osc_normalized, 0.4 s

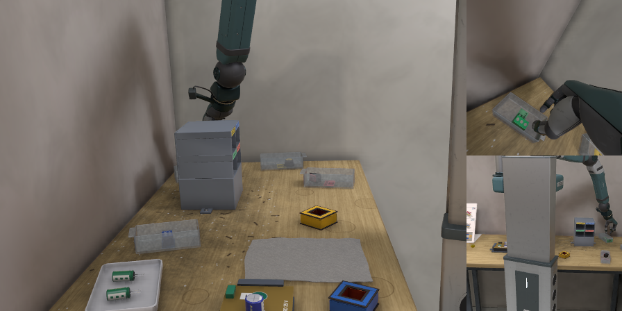R 571 -334 75, 10 22 -97, 59 -80 -12, 10, tips 15 29 124, 16 65 125, 6 43 73. Base. Camera -73 813 386, 43 -87 -24, -90 -43 -6

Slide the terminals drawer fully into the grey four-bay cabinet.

[0.000, 0.000, 0.000, 0.000, 0.000, 0.000, 0.17, -0.001, -0.146, 0.016, 0.006, 0.153, 0.015, -0.008, 0.073, 0.199, 0.000, 0.000, 0.000]
